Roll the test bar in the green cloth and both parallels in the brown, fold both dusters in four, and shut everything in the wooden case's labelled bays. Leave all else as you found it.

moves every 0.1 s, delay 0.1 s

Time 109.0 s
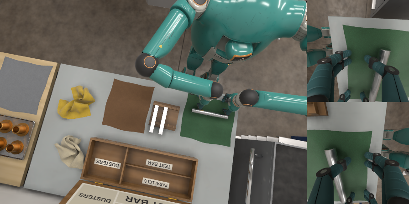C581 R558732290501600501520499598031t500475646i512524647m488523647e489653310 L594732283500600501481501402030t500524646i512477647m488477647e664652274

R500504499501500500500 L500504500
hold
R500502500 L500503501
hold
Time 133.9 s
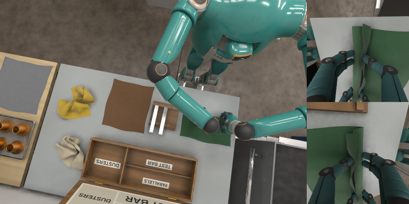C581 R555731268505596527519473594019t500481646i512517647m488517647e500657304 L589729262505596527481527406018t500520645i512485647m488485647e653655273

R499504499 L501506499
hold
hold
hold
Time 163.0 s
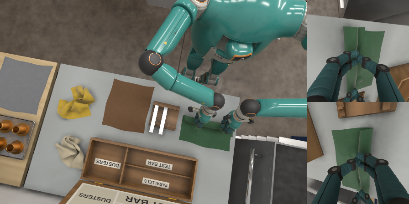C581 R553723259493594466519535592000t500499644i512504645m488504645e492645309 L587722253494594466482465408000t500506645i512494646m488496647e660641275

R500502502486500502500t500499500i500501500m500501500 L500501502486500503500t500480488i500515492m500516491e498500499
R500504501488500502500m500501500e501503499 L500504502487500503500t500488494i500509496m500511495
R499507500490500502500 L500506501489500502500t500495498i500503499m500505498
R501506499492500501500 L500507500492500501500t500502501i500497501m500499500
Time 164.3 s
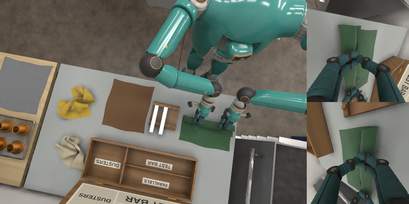C581 R553727259489581442516559579000t500497644i512505646m488505646e492649308 L587726253488581443484441420000t500505644i512495646m488497646e659645274

R500505500t500507498i500496498m500496498 L500505500
R500505501t500516492i500489494m500489495 L500505500t500491495i500507497m500509496
R500505500t500524485i500483490m500483491 L500506500t500482490i500513494m500516493
Rt500523485i500484491 Lt500477486i500515492m500518490
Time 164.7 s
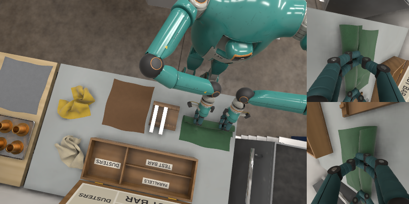C581 R553728259489581442516559579000t500498644i512502645m488502645e493650308 L587727253488581442484441421000t500505643i512499644m488499645e659646274

Lt500478487m500517491
hold
hold
hold
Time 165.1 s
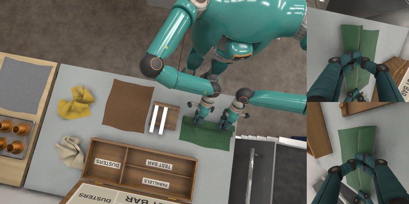C581 R553728258489581442516559579000t500499643i512501644m488501644e493650308 L587728253488581443484441421000t500503643i512501643m488502644e659647274

hold
R499503500501500501500 L500502499
R499503498 L501503497
R499503497 L500503496
R499503496 L500504495
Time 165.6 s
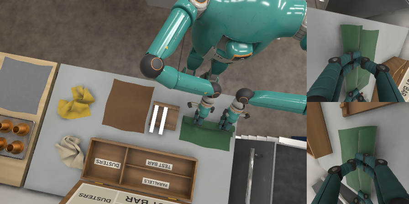C581 R553728258488581442516559579000t500499643i512501644m488501644e493650308 L587728252488581443484441421000t500503643i512501643m488502645e659647274

R498504494 L500504493
R498505493 L499504492
R498505493 L499504492
R498504493 L499504493
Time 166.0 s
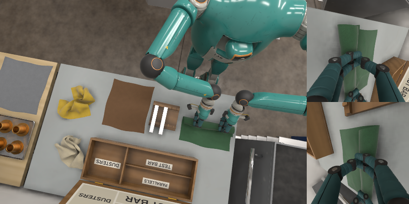C581 R552728255488581442516559579000t500499643i512500644m488501644e493650308 L586728250488581443484441421000t500503643i512501643m488502645e659647274

R498504493 L499505492
R498504493 L499504491
R498504492 L499504491
R498504493 L499504492499500500500
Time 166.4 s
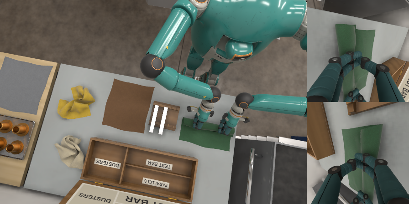C581 R552728253488581442516559579000t500499643i512501644m488501644e493650308 L586728247488581443484442420000t500503643i512501643m488502645e659647274

R498504493 L499504492
R498504493499500500500 L499504493498500500500
R498503495495500501500 L500503495495500501500
R499503498491500502500 L500503497491500502500
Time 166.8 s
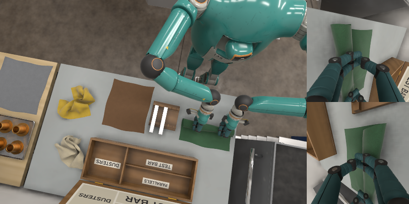C581 R551728250488580441516560579000t500499643i512501644m488501644e494650307 L585728244488580441484440422000t500503643i512501643m488502645e658647273

R499503499490501502500 L500503498489500502500
R499503499489501502500 L500503499489500502500
R499503498489500502500 L500503499489500502500
R499504498490500502500 L500504499490500503500
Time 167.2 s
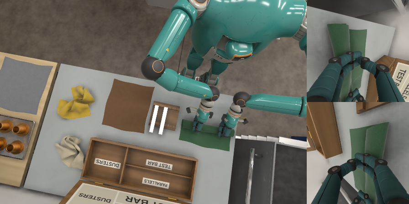C581 R551727249486571431514570570000t500499643i512501644m488501644e494653307 L585727243487571431486430430000t500503643i512501643m488501645e658651273

R499504499492500502500 L500504499492500502500
R500504500495500501500 L500505500495500501500
L500505500
R500505500
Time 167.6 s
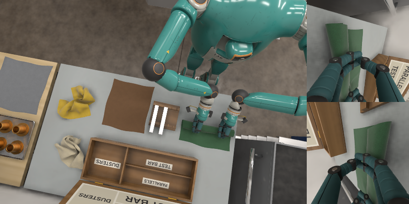C581 R551727248484562423513578561000t500499643i512501644m488501644e495656307 L585727242485562423487421439000t500503643i512502643m488502645e657654273

hold
hold
hold
hold
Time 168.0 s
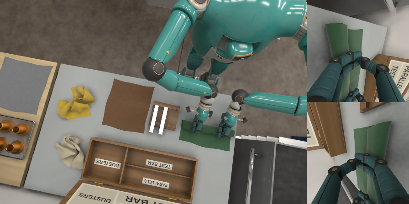C581 R551727248484562423513578561000t500499643i512500644m488501644e495656307 L585727242485562423487421439000t500503643i512502643m488502645e657654273

hold
hold
hold
hold
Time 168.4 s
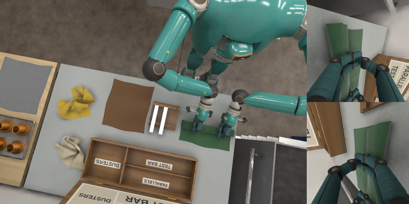C581 R551727248484562423513578561000t500499643i512500644m488501644e495656307 L585727242485562423487421439000t500503643i512502643m488502645e657654273

hold
hold
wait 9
R500505500499500501500 L500505500
R500505499499499501500 L500505499499499501500
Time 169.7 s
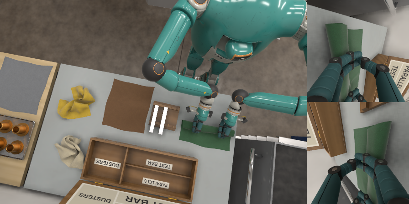C581 R551727248484562423513578561000t500499643i512501644m488501644e495656307 L585727242485562423487421439000t500503643i512502643m488502645e657654273

R499505497 L499506497
R499506495 L499506496
R498506494 L499506495
R498505494 L499506494
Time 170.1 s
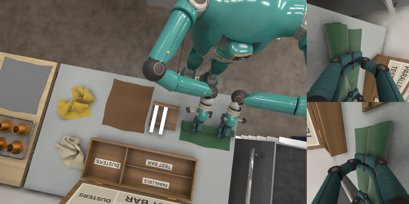C581 R551727247484561423511579560000t500499643i512501644m488501644e495656307 L585727241485561422488421440000t500503643i512502643m488501645e657655273

R498506494 L499505493
R498505493 L499505493
R498505493 L499506493
R498505493 L499506493
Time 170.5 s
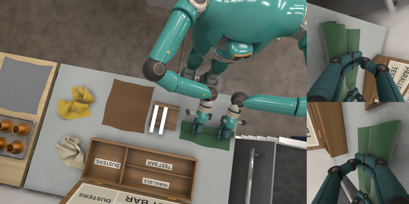C581 R550727244485562423512579561000t500500643i512501644m488501644e495656306 L584727238485561422488421440000t500503643i512502643m488501645e657655273

R498505493 L499505493
R498505493 L499506493
R498506492 L499506493
R498506492 L500506493
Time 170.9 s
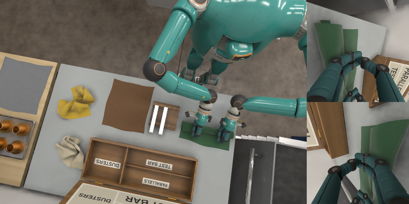C581 R550728242485562423511579561000t500500643i512501644m488501644e495656306 L583727236485561423488421440000t500503643i512501643m488501645e656655273

R498506493 L500506492
R498506493 L500506492
R498506493 L500506493
R498505495 L500506494
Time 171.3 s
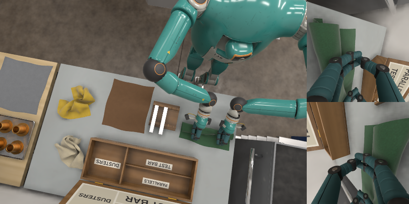C581 R549728238485562423512578561000t500500643i512501644m488501644e496656306 L583727232485562423488421439000t500503643i512501644m488501645e656655273

R499505496 L500505496
R499505497 L501505498
L501505499
hold
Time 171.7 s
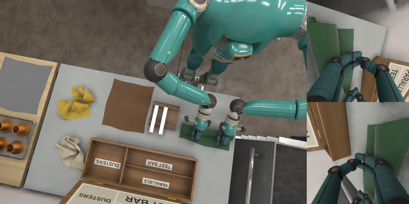C581 R548728236484562423512579561000t500500643i512501644m488501644e496656306 L582727230485562423489421439000t500503643i512501644m488501645e656655273

L501505500
hold
hold
hold
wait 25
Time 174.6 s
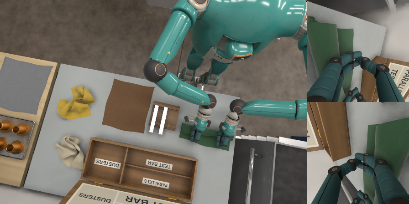C581 R548728236484562423511579561000t500500643i512501644m488501644e496657306 L582727230485562423489421439000t500503643i512501644m488501645e656655273

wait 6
R500500502500500500500 L502500501501500500500
R500496503502500499500 L502496501502501500500
R500492504503500499500 L502492502503501499500
R501490506505500499500 L502490505505500499500
